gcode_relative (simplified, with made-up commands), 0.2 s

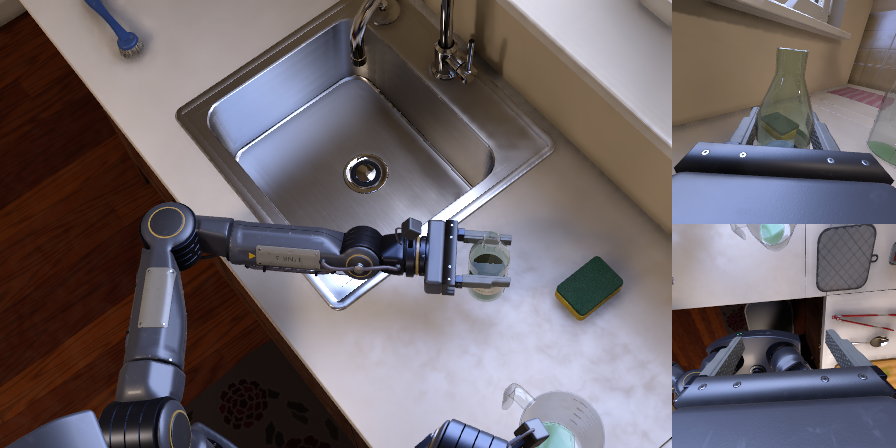R 337 -170 363, 0 0 -100, 0 -100 0, 110. L 659 97 122, 73 -68 0, -68 -73 0, 60. Camera 188 -294 1523, 20 39 -90, 79 -60 -9

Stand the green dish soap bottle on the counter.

T2 G91 G1 X0.1 Y-0.1 Z-8.4 A0.0 B0.0 C0.0 S53.9
